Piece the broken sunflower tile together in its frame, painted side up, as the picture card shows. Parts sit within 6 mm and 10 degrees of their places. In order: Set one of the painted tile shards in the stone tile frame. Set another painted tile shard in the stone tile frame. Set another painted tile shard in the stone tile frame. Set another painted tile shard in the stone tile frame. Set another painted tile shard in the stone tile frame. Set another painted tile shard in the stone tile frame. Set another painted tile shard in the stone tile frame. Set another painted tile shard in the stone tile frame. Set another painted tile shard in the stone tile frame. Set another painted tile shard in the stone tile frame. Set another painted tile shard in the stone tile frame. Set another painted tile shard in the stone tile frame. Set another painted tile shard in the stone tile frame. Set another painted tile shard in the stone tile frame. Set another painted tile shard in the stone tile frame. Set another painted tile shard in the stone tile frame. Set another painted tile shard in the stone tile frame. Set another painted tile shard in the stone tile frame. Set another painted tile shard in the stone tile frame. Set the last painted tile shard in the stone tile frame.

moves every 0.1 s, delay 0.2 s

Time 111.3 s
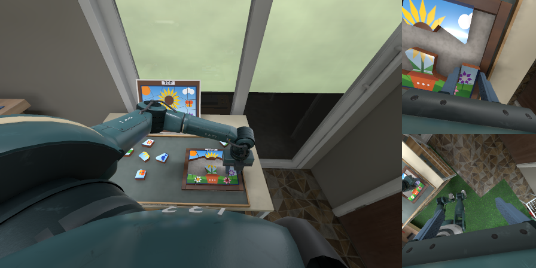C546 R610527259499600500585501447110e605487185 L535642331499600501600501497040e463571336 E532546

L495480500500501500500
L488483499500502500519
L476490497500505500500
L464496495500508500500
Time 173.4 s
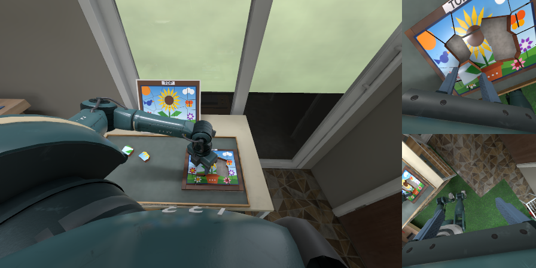C546 R610527259499600500585501447110e605487185 L501636331500600501573501431045e428567333 E532546

L500505500
L500504500e501498501
L500504500
L500504500
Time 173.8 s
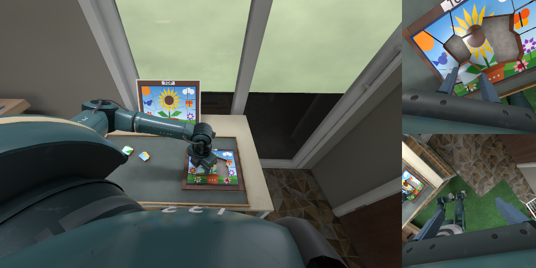C546 R610527259499600500585501447110e605487185 L501638331500600501573501431045e428567333 E532546

L500505500
hold
hold
hold
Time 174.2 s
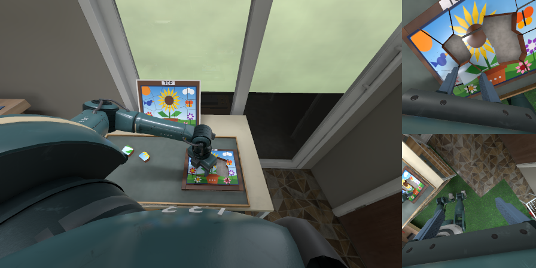C546 R610527259499600500585501447110e605487185 L501640331500600501573501431045e429568333 E532546

L500500500500500500510
L500500500500500500506
hold
hold
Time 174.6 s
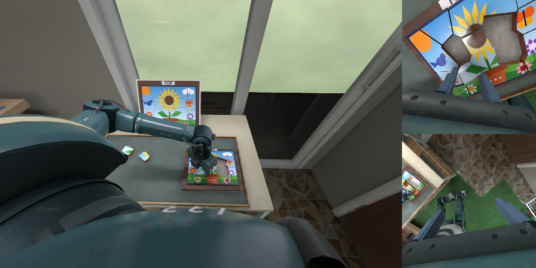C546 R610527259499600500585501447110e605487185 L501641331500600501573501431054e429568333 E532546

hold
hold
L500491500
L499484500500499500500
L495484502500497500500
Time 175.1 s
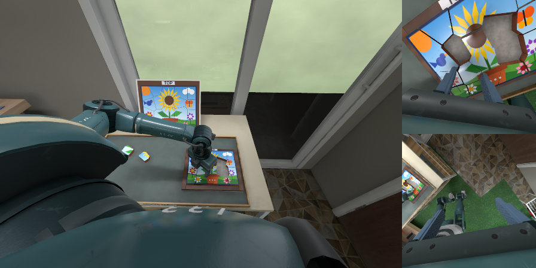C546 R610527259499600500585501447110e605487185 L501639331500600501573501431051e429567333 E532546

L488491504500493500517
L476496508500487500500
L464499511500481500500
L450500516500473500500
